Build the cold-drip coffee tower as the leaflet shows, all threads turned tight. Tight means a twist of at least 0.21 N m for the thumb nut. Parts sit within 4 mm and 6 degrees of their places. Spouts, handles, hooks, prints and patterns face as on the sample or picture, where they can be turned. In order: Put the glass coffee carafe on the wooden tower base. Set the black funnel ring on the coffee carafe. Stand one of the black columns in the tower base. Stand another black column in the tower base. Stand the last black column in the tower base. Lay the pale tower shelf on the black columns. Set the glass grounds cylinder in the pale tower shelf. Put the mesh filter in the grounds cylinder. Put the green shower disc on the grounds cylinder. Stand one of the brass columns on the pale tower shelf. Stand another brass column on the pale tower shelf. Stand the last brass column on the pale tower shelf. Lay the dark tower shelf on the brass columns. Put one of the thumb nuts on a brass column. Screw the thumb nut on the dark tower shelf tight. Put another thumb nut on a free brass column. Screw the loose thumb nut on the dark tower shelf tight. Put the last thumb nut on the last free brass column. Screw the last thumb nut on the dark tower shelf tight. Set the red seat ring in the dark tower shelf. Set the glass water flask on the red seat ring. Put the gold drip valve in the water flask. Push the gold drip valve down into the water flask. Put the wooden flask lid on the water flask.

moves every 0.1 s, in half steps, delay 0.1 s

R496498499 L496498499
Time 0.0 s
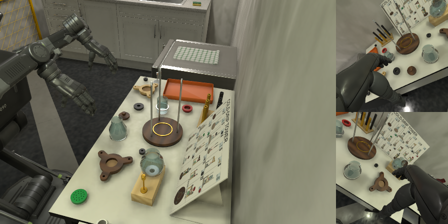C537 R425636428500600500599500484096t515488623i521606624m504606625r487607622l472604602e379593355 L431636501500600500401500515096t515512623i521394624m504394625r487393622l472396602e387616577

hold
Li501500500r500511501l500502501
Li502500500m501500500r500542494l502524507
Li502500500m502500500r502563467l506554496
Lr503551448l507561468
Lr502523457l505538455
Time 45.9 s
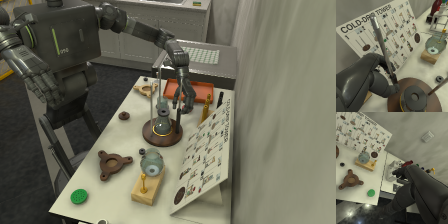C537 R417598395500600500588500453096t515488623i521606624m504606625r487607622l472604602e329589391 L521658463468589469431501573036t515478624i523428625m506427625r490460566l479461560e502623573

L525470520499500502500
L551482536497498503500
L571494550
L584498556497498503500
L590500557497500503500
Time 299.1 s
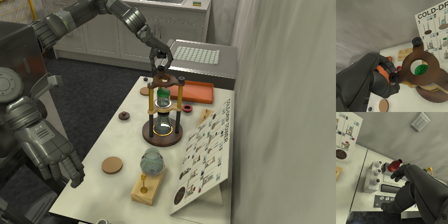C537 R447615339500600500584500445070t516505624i521590625m504589625r490540566l479539560e380593294 L499621485500600499411499454034t515477624i524429625m506428626r490460566l479461560e435568539

L500498500502410501500
L497498501502438501500
L497500501502470501500e516490474
hold
hold
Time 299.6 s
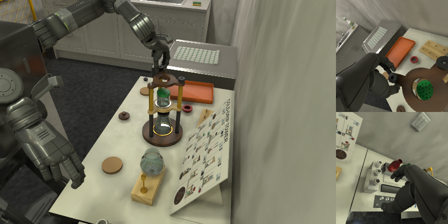C537 R448615338500600500584500445070t516505624i521590625m504589625r490540566l479539560e380593294 L500621485500600500449500414034t515477624i524429625m506428626r490460566l479461560e443563528

hold
Lt500498500i500503500m500503500
L498498499500506500500t500495500i500505500m500505500
L497498501500530500500i500505500m500505500
L497496501498558499500t500496500i500504500m500504500
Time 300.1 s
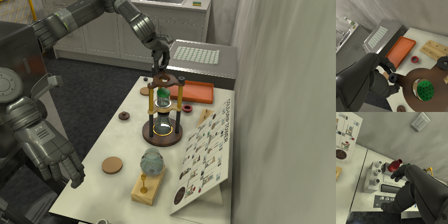C537 R448615338500600500584500445070t516505624i521590625m504589625r490540566l479539560e380593294 L499621484500600500445500416028t515474624i524432625m506432626r490460566l479461560e442564530

L497496503498584499500t501497499m500502499l500500499e451522563
L497498503500600500500t501493498i499503499m500504498r500500498l500500498
L497498503500606500500t500488497i499505499m500505498r500500497l500500497
L497498501498608499500i499506498r500500497
L498498499498604499500i499507498r500500497l501500497e447536546
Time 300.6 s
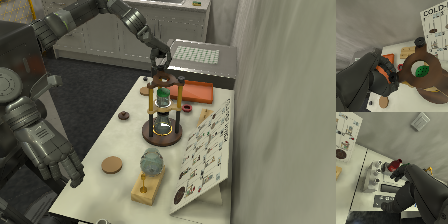C537 R447615339500600500584500445070t516505624i521590625m504589625r490540566l479539560e380593294 L499621485499600500402499483022t516471624i523434625m506435625r490460564l479461557e427573547

L500498500498598499500m500505499r500500497
L500498500498594499500r500500497l501499498
L498498499498592499500t499489497r500500497l500500498
L498498499501592498500
L500498500501590498500m500505498r500499497l500500498
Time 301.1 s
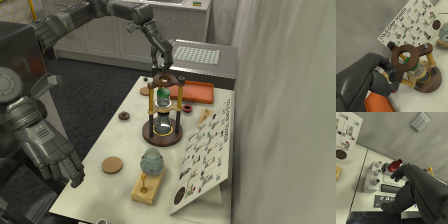C537 R447615339500600500584500445070t516505624i521590625m504589625r490540566l479539560e380593294 L499621485499600500424499565021t515471624i523434625m506435625r490460559l479460554e423578551

L500498500500592500500
L498498499500598500500
L498498499500604500500t499490497i500507498r499499499l500499499
L498498499500608500500t499492498i500506499m500504499
L498498499500612500500t499494499i500505499m500503499r499499499l500499499
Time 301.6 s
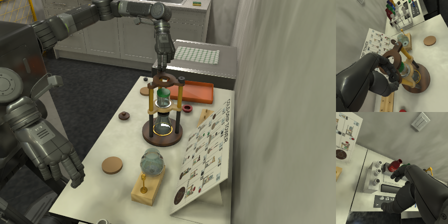C537 R448615339500600500584500445070t516505624i521590625m504589625r490540566l479539560e380593294 L499621485500600501500499600021t515471624i524435625m506435625r490459557l479459552e436578541

L498498499500612500500r500499499l500499499e574492416
L498498499500608500500t499492498r500498499e567482412
L498496499500592500500t499491498i499506499m500504499
L496496499500576500500
L496498499503568499500e526482448
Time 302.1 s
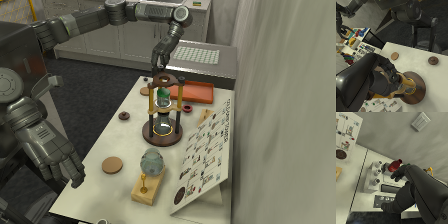C537 R448615339500600500584500445070t516505624i521590625m504589625r490540566l479539560e380593294 L499621485500600499579501561022t515472624i524435626m506435625r490457556l478458551e451577522

L496498499503566499500t499493499i499504499m500503499e519452443
L498498499503568499500t499495499i500503499m500501500r500501501l501501501e511432436
L497496501503556499500t499496499i500502499r500501503l501501502e507442445
L497496501503530499500t499497499m501500500r500501504l501501503
Li499502500r500501504l500501503
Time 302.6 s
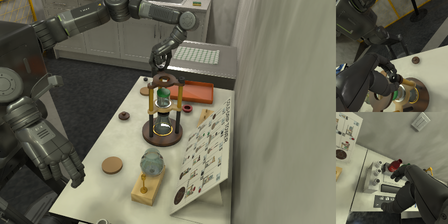C537 R448615338500600500584500445070t516505624i521590625m504589625r490540566l479539560e380593294 L499620484500600500599500511023t515473624i524435626m506436626r490458558l479459552e454565509

Lt499498500i499502500r500501503l500501503
Lt500498500m499500500r500501503l500501503
hold
Li500501499r500500502
Lt500499500i500501500r500500501
Lt500499500i500501500m501500500r500500499l500500499
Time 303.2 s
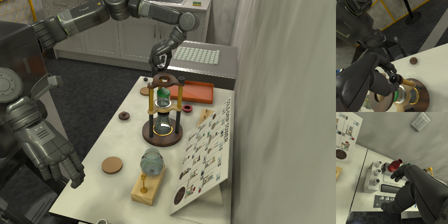C537 R448615338500600500584500445070t516505624i521590625m504589625r490540566l479539560e380593294 L499620485500600500600500510024t514473625i524434626m506435626r490459563l478461557e454565509

L497500501500486500500t500501500i500499500m501499500
L497500501500458500500t500502500i500498500m501498500e495516526
L497500501498430499500t500503500i500497500m500497500e485526552
L499500504498408499500t500503500i500497500m500497500
L499498504500396500500t500504500i500495500m500495500r500500501l500500501e459520583
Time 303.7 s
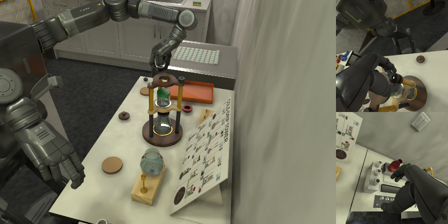C537 R448615338500600500584500445070t516505624i521590625m504589625r490540566l479539560e380593294 L499621484500600500585500552030t514476625i524432626m507432626r490459562l478461556e451569519

L497496503500392500500t501502500r500500502l501500502e449526592
L496496500500390500500m499497500
L496496499499390497500r500500502l501500502
L498496499499390497500i500501500r500500502l500500502
L498498499498392499500e427502565
